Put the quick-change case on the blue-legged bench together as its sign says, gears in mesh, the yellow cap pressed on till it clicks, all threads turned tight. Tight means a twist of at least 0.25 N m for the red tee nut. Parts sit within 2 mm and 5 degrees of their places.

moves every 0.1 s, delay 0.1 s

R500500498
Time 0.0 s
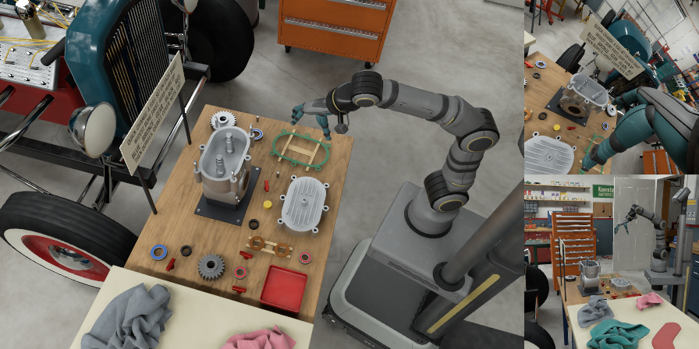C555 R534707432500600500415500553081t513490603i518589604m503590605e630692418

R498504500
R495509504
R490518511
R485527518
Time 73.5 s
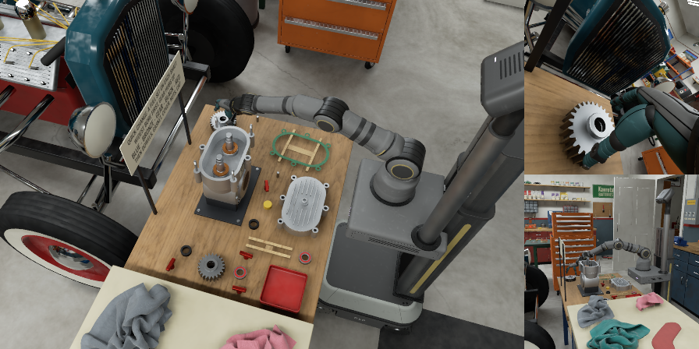C555 R466807531489599513434483573081t513491604i520587605m506588605e555736469

R502517499
R502520499
R502520499
R502516498
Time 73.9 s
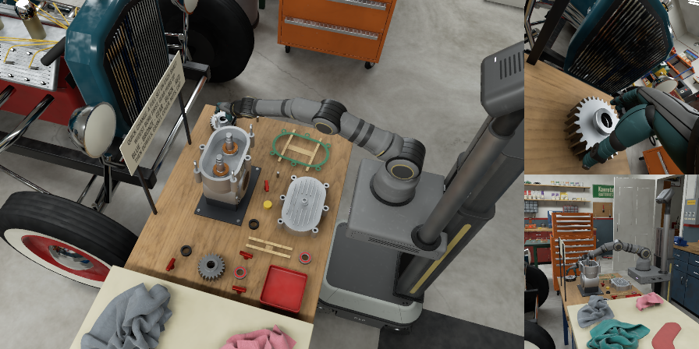C555 R466812531489599513434483573081t513491604i520587605m506588605e554739469

R502510497
hold
hold
R502501498t500503500i500498500m500497500
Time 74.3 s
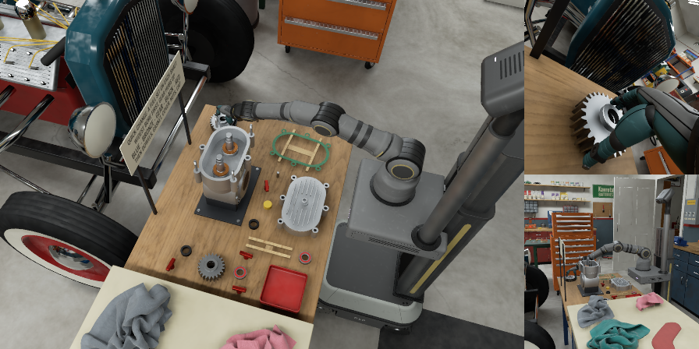C555 R466815531488599513434483573081t513491604i520587605m506588605e553741469

Rt500505501i500495500m500495500
Rm500494500
Ri500495500m500494500
Rt500499500i500494500m500494500
Rt500497500i500494501m500493501
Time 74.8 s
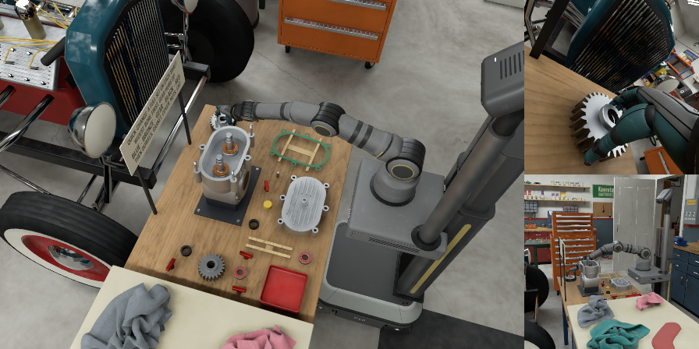C555 R466815531488598513434483573076t513495604i520582605m506585604e553741469

Ri500494500
Ri500498501m500493501
Ri501500500
Ri500501500
hold
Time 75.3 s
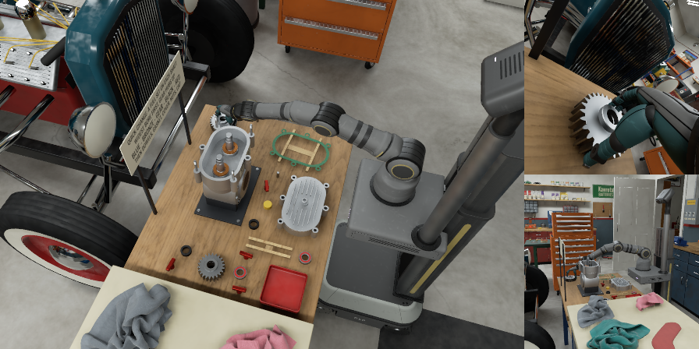C555 R466815532488598513434482573076t512492604i520579605m506581605e553741469

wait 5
Rt500510502i500496500m500496500
Rt501531502i499486500m500486499
Rt502549496i499476499m499476497
Rt504551491i498474498m499474496
Rt504550488i498473497m499475495
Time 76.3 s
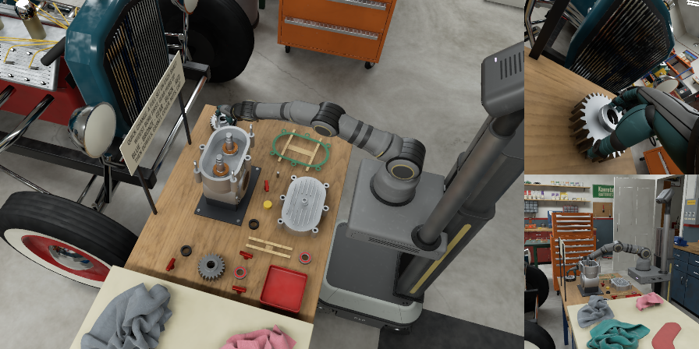C555 R466815531488598513434482573062t512502606i520576605m505578605e553741469

hold
Rm500476496
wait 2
R502498497
R502492497
R502483497
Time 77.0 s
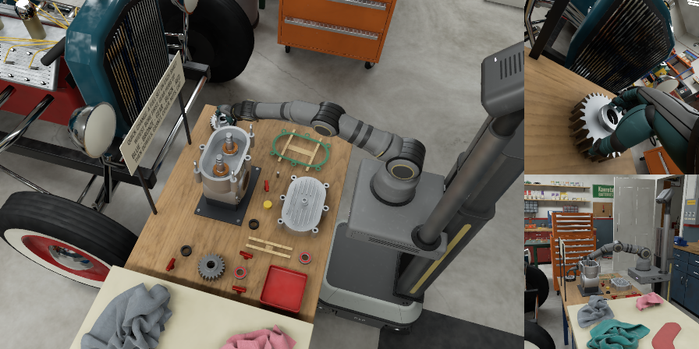C555 R466815531488598513433483573060t512504606i521576605m505577605e553741469

R503472496
R505456492500501501500
R508444488
R511436482
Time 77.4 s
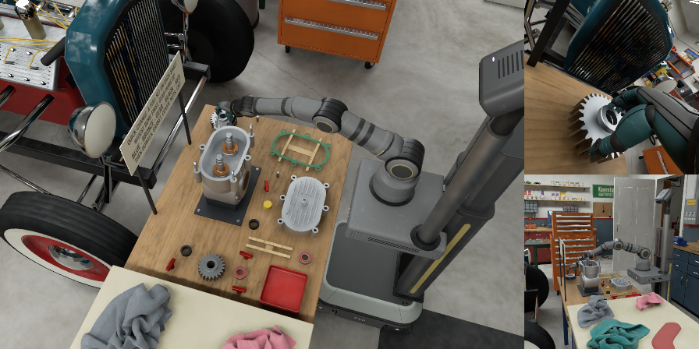C555 R467807531489599512434484573060t513503606i521575606m505576605e555736469

R513436478501501500500
R514438476501502500500
R515441474
R514443474501502501500
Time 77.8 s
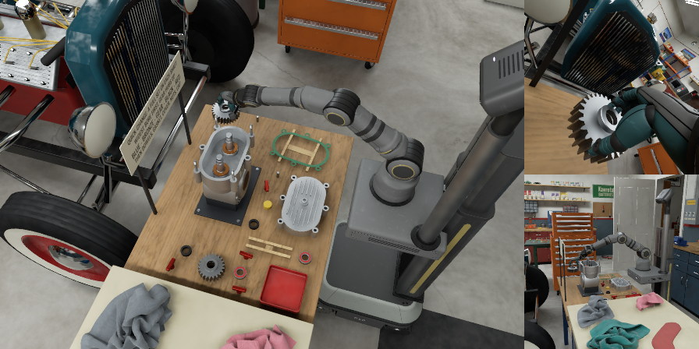C555 R471789524489599512435484574060t513503606i521575606m505576605e560722463

R514443473
R513444472501502501500
R512444471
R511445469501502500500
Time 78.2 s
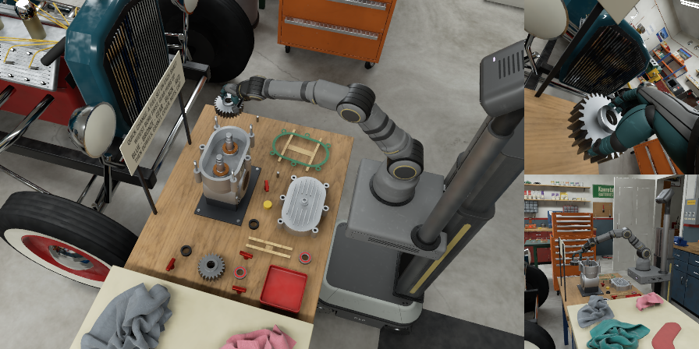C555 R475771516489599513437484575060t513503606i521575606m505576605e568711457

R510446467501502500500
R509447465501502500500
R508449463501502501500
R507452460500503501500
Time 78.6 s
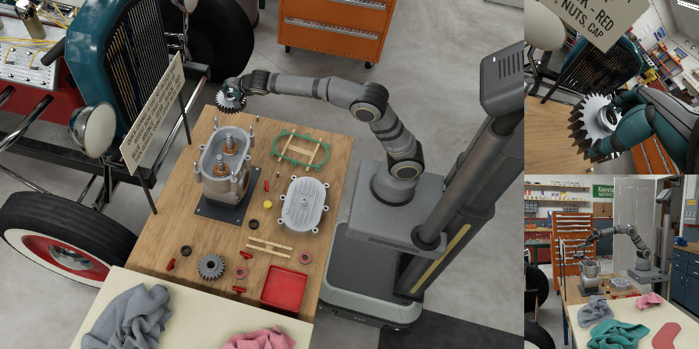C555 R478755505490599513438484577060t513503606i521575606m505576605e575704451

R505455457
R503462452500503500500
R501469448501502500500
R499479445501502500500
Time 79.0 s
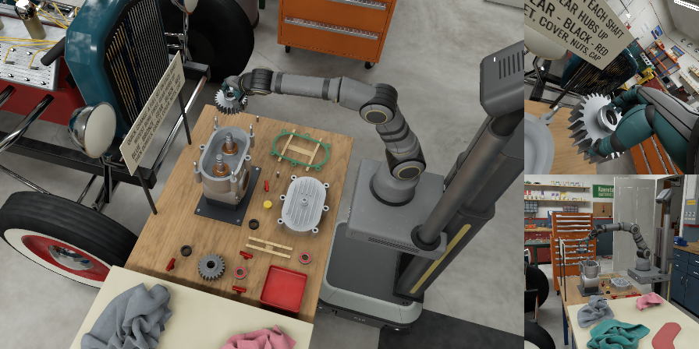C555 R479742491490599513441484579060t513503606i521575606m505576605e580701447

R498489443501502501500
R498500445501503501500
R499508450
R501512462501502500500
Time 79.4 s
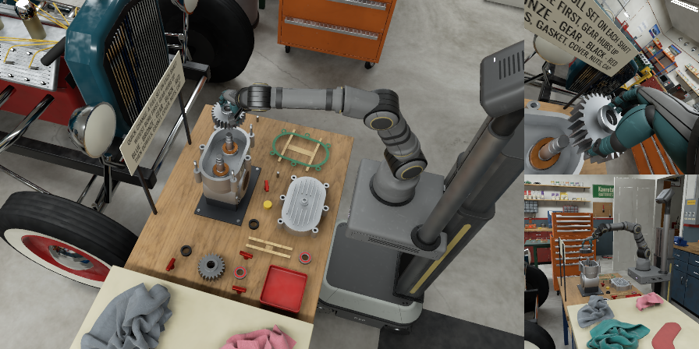C555 R478740473490599513443483580060t513503606i521575606m505576605e580701442

R502512474
R502507486
hold
hold
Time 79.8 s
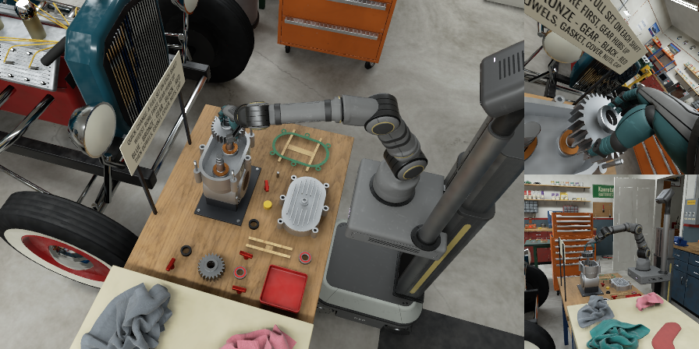C555 R478745465491599514444484581060t513503606i521575606m505576605e580701438

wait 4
R502494499
R502494499501501501500
hold
hold
hold
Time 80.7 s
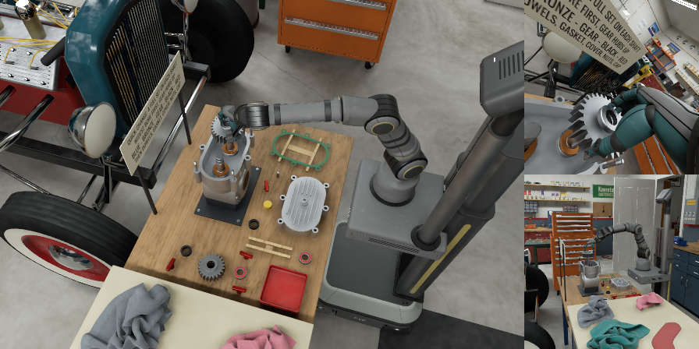C555 R478745465491599514444483581060t513503606i521575606m505576605e580701438

R503497498501500501500
R503500499502500502500
R503504499
R503506499
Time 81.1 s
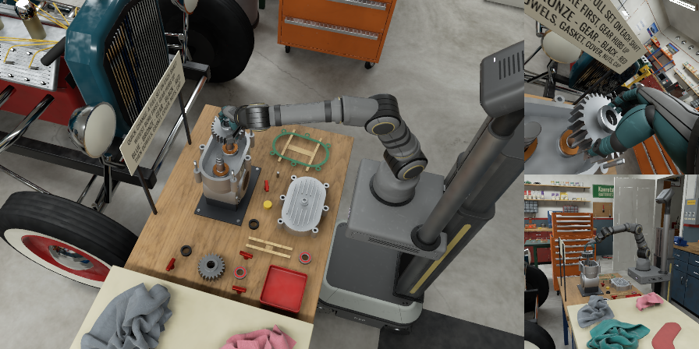C555 R478746465490598515445482581060t513503606i521575606m505576605e580701438

R502508498
R502510498
R502510498
R502510498
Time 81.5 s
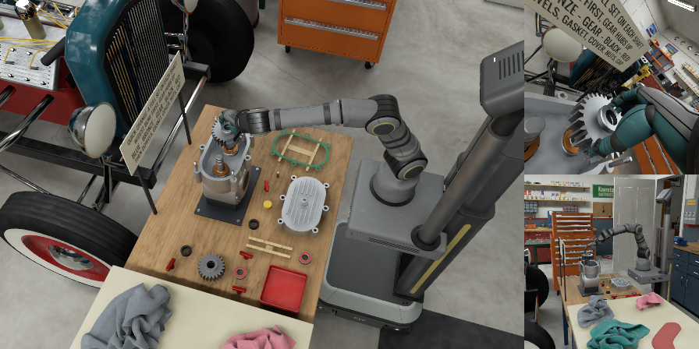C555 R478750466489598515445482581060t513503606i521575606m505576605e580701438

R502505498
hold
hold
hold
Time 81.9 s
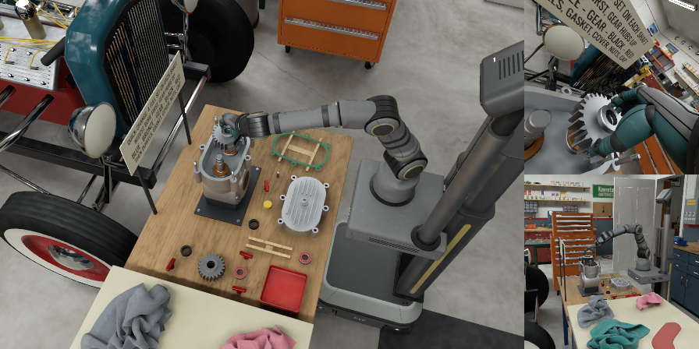C555 R478754466489598515445482581060t513503606i521575606m505576605e580702437

R502500498
R502506498
R502512498
R502515498
R502516498
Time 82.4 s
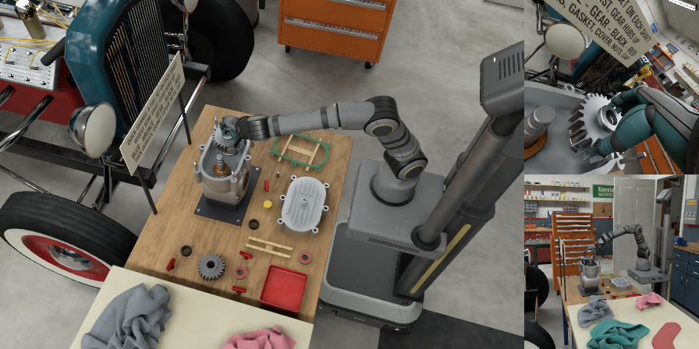C555 R478757465489598515445482581060t513503606i521575606m505576605e579702437

R502513498e493503503
R502507498
hold
hold
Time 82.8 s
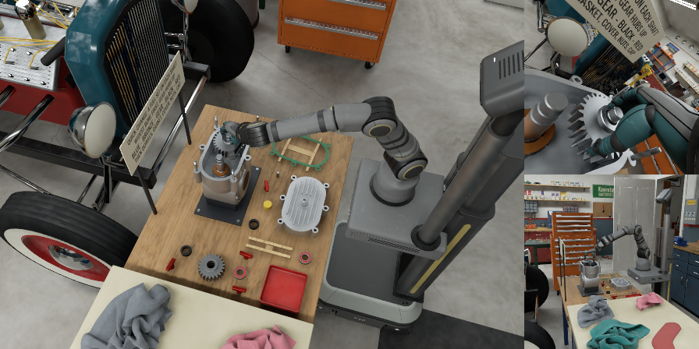C555 R478763465489598515445482581060t513503606i521575606m505576605e578702437

R502495498
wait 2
R502499498
R502506499t502537494i498481499m500482497
R502507499t500513500i499493500m500494499
R502503499500500500500t500499500i500501500m500501500
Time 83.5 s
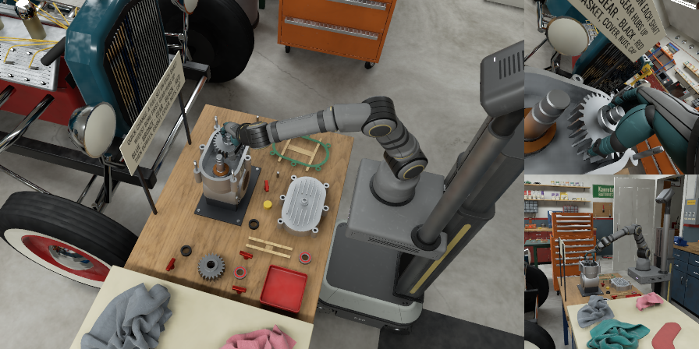C555 R478764465489598515445482581060t513503606i521575606m505576605e578703437

Rt500499500i500502500
Rt500499500i500502500m500502500
Rt500499500i500502500m500502500
R501501498t500499500i500502500m500503500
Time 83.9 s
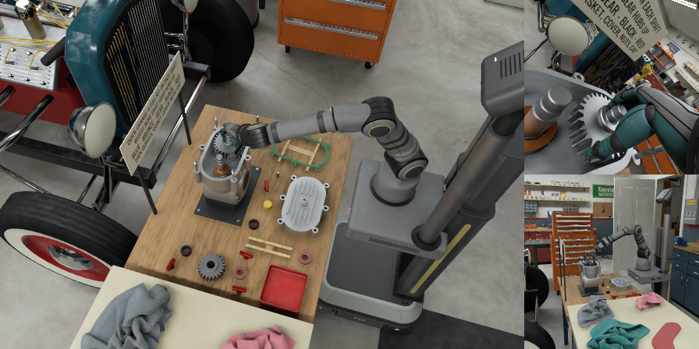C555 R478765466489598515445482581067t513499605i521578605m505579605e577703437

Ri500502500
Rm500501500
hold
R501499499t500501500
R501493499
R501485499t500502500
R502473498500499500500t500503500
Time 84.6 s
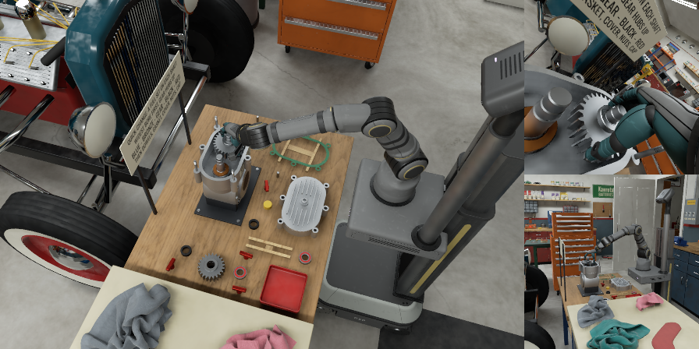C555 R478764465489598515445482581070t513498605i521580605m505581605e577703437

R502463495t500505501i500499500m500499500
R502459483500496500500t500500501i500502500m500503500
R502461470501493500500t500497500i499503500
R502467453501491500500
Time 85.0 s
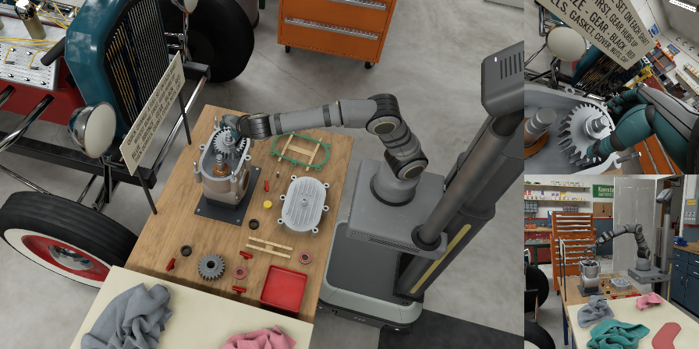C555 R479751462489598514442482579070t513499606i521582605m505582605e581701438

R501475442500489500500t500497499m500501500
R499487434500489500500
R496501432500488500500t500498499
R494517434500489500500
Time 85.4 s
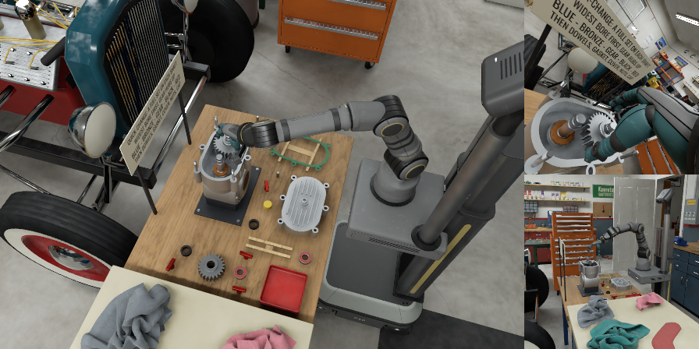C555 R479744444487598513433481572074t513497605i520583605m505583605e582700435

R491529439500489500500
R490540445500489500500
R489546449500489500500
R489550452500488500500
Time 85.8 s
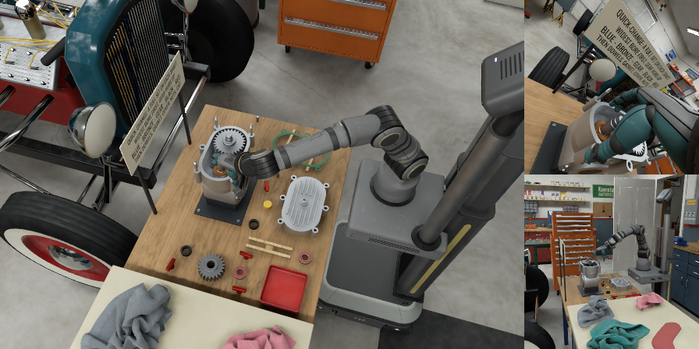C555 R476754424486598512425481563075t513496604i520583605m505583605e579703430

R489552454500489500500
R489554455500489500500
R490554455500489501500
R490554455500489501500
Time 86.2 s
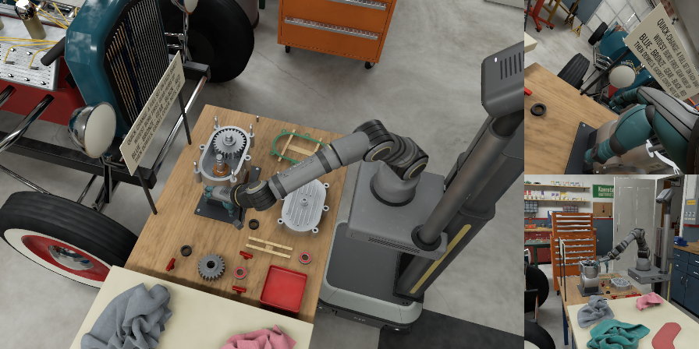C555 R472771409485598510417482553075t513496604i520583605m505583605e574710423

R491554455500489501500
R491553455500489500500
R492553456500489500500
R494550460500489500500
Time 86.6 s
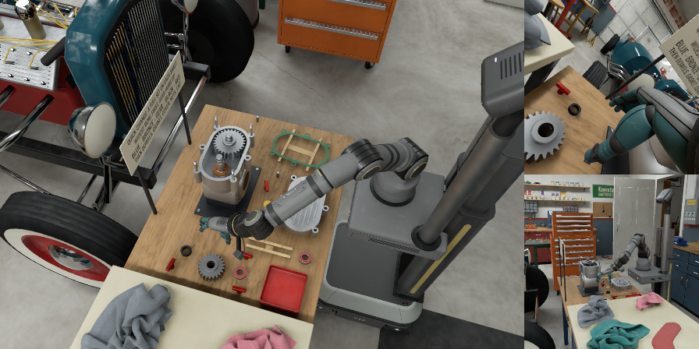C555 R468791392483598508410481540075t513496604i520583605m505583605e566723414

R495546466500491500500
R497537475499493501500
R498528484499495501500
R499516492
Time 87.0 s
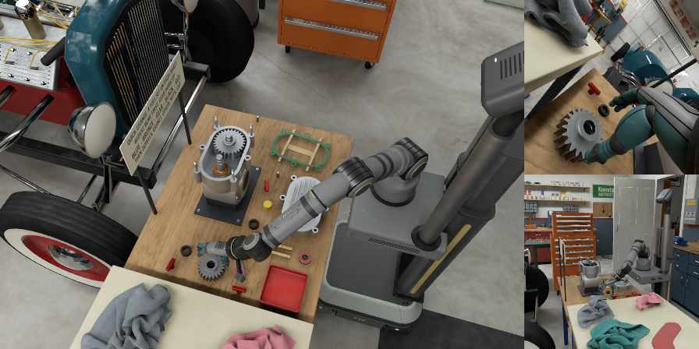C555 R467804383482598506407481533075t513496604i520583605m505583605e564731410

hold
hold
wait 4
R500501499
hold
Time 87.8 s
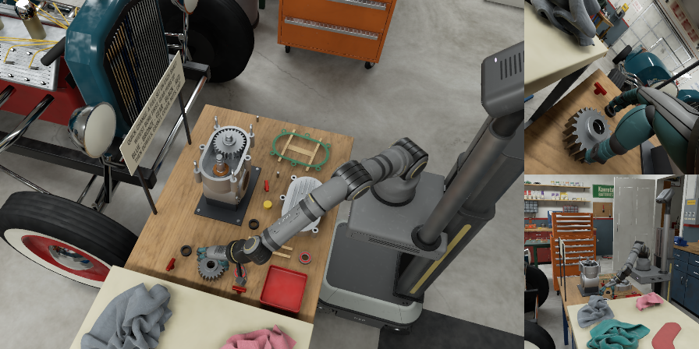C555 R466807382482598506407481531075t513496604i520583605m505583605e563734409

hold
hold
R501506500501500499500
R501511500
R501518500
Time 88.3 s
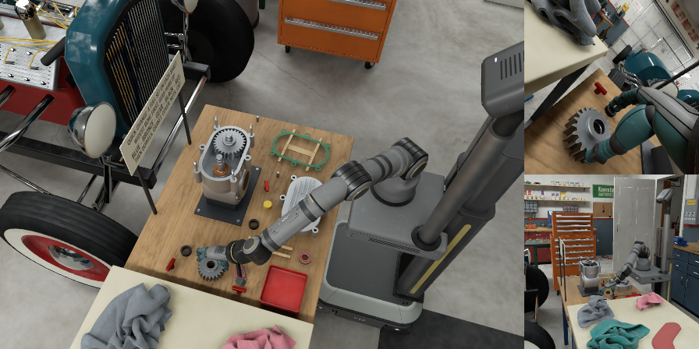C555 R466808382482598506407481531075t513496604i520583605m505583605e563734409

R501521500
R501520499
R501517499
R501510499
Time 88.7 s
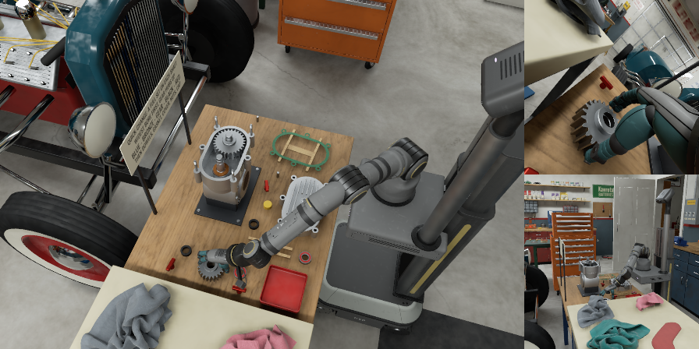C555 R466814382483598506407482531075t513496604i520583605m505583605e562738408

hold
hold
Rt500503500i500498500m500497500
Rt500505500i500495500m500495500
Rt500505500
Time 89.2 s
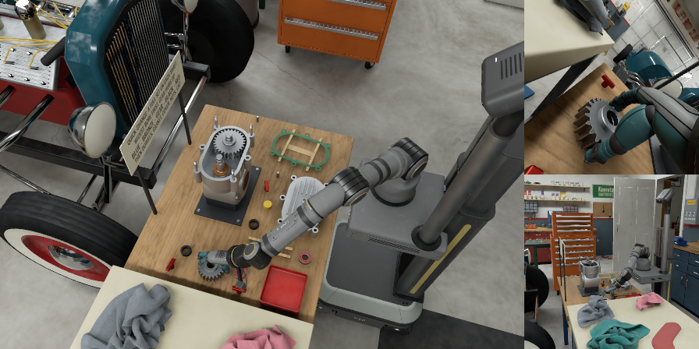C555 R466815382482598506407481531074t513496604i520583605m505583605e562739408

Rt500505500i500496500m500494500
Rt500505500i500495500
Rt500505500i500495500m500498501
Rt500499500i500495500m500500501
Rt500499500i500495500
Ri500494500
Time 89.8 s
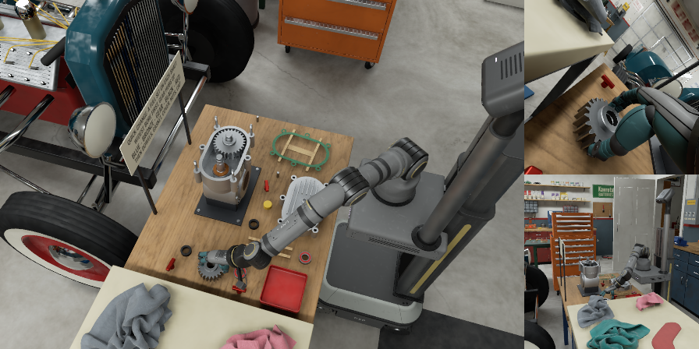C555 R466815383482598506407481531064t513502604i520575605m506581605e562739408

hold
Ri500494500
Rt500502500i500498500
Rt501516500i499492500m500492500
Rt502531497i499484500m500485499
Rt503539492i498478498m499479497
hold
Rt503538490i498477497m499483498
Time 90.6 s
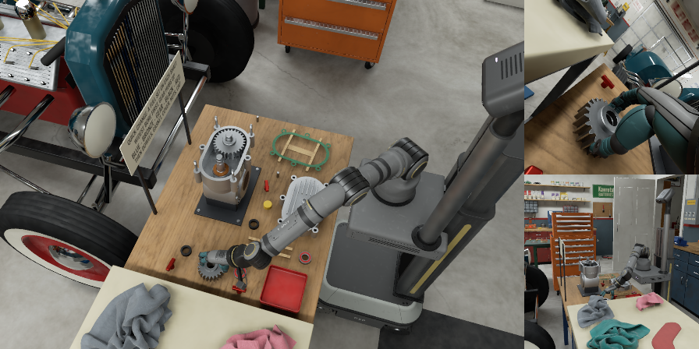C555 R466815382482598506407481531055t512507605i520574605m505575605e562739408

Rt504538489i499476496m500483497
Rt504539488i499474496m500481497
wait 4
R501499499
R501494499
R501485499500499499500
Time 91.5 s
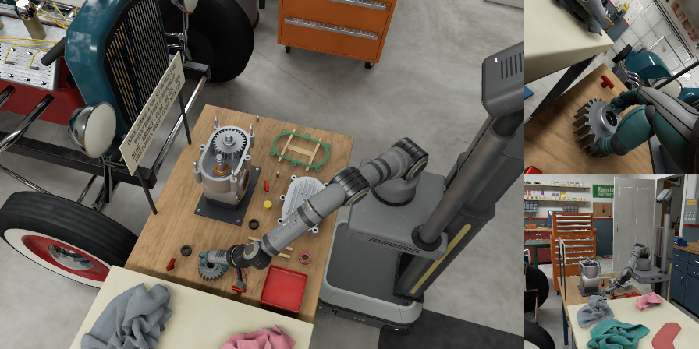C555 R466815383482598507407481531052t513508605i521573605m505573604e562739408

R501474501
R500458507500497500500
R500445515500495501500
R500439524500493501500
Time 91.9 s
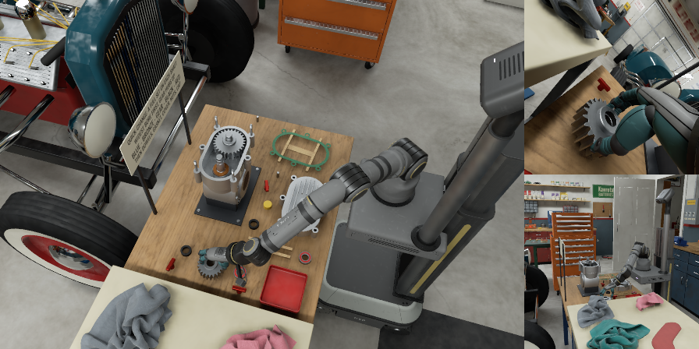C555 R466809383483598506406482530052t513508605i522572606m505572605e563734409

R500437529500491501500
R500439533500490500500
R500439535500490500500
R500439536500489500500
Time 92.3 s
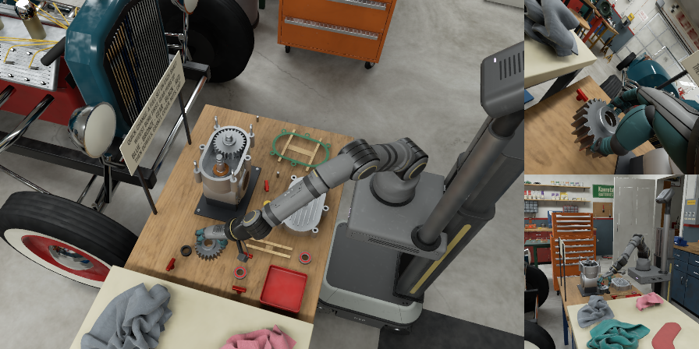C555 R466787394482598504404482520052t513508605i522572606m505572605e568716421

R500439536500489501500
R500440536501488501500
R501441536500487501500
R502442538500486500500
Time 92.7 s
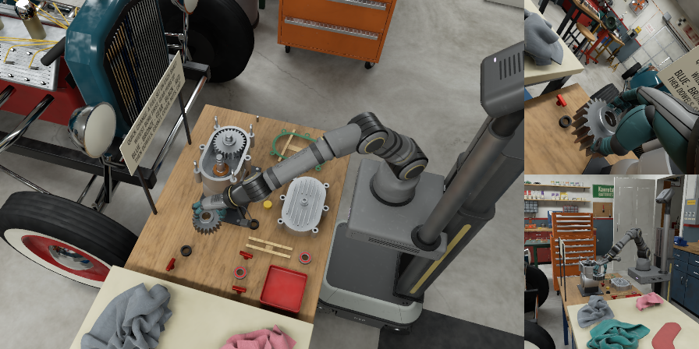C555 R465770405482598502402482509052t513508605i522572606m505572605e571708431

R504443540500486500500
R506446544500485501500
R508451547500485501500
R512461553500484501500
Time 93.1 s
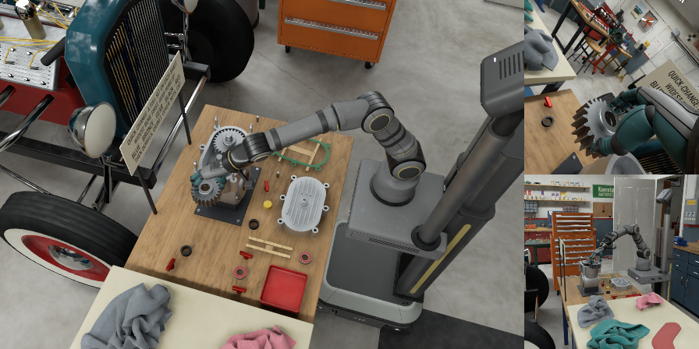C555 R466752418482598499402482493052t513508605i522571606m505572605e576703443

R515473556500484501500e511498541
R517488555500484501500
R516499549500486501500
R512507536500488500500t504541487i496476495
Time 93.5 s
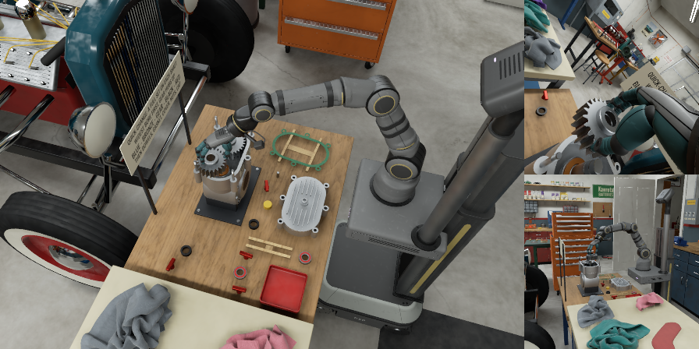C555 R469742437482598495405481475052t513508605i522571606m505572605e581701456

R508511523500492500500
R505508511500495500500
hold
hold
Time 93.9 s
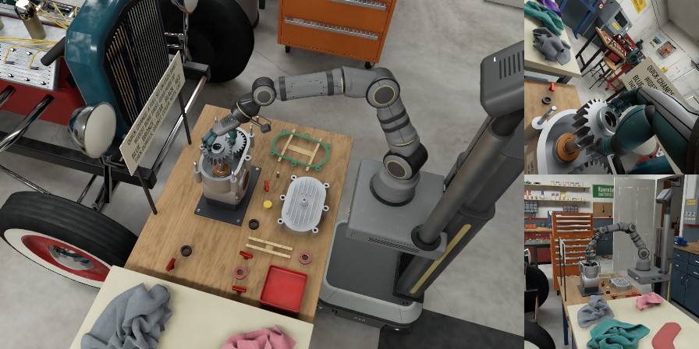C555 R472746447482598493408481464052t513507605i520571605m505572605e583702463

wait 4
R502497498
hold
hold
R503499499500501501500
R504502500500501502500
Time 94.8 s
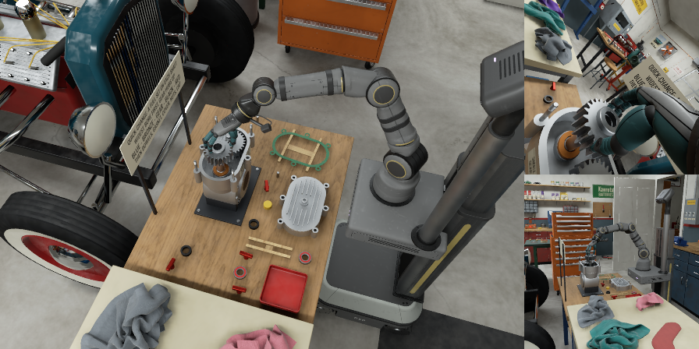C555 R472747447483598493409481464052t513507605i520572605m505572605e583702463

R504506500
R503510499
R502514498
R501515498
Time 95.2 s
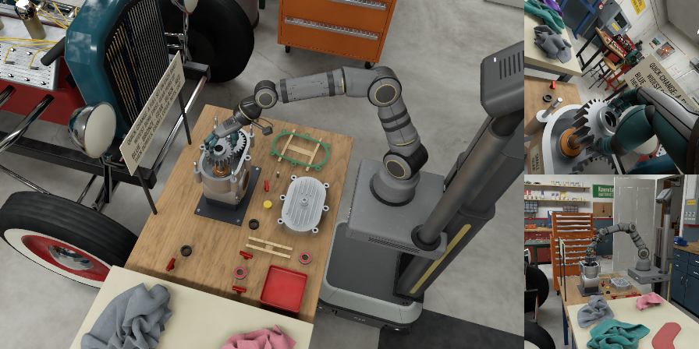C555 R473750448481598493409480465052t513507605i520571605m505572605e584701463

R501510499
hold
R502499499
hold
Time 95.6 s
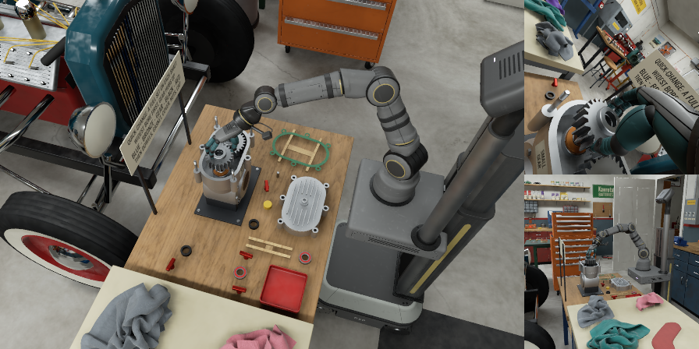C555 R473754448481598493409480465052t513507605i520571605m505572605e583702464

hold
R502502498
R502508498
R502514499
R501517499
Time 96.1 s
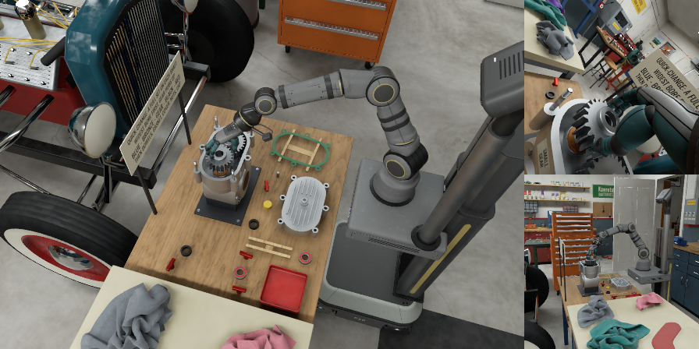C555 R473756447481598493409480465052t512507605i520572605m505572605e583702464

R502518499
R502515498
R502509498
hold
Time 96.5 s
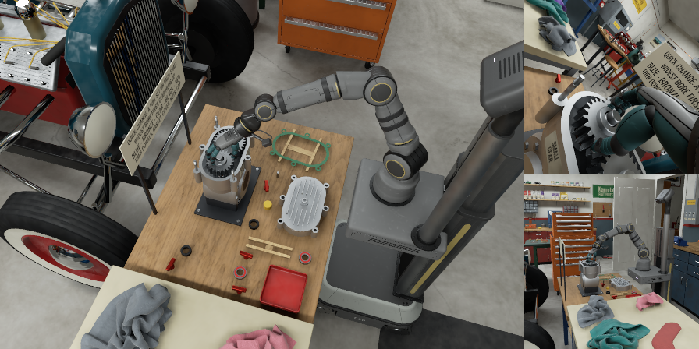C555 R473762448481598493409480465052t512508605i520572605m505572605e582703466

hold
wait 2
R502501498
R502507498t503532493i498481497m501488497
Rt501511500i499494500m501496500
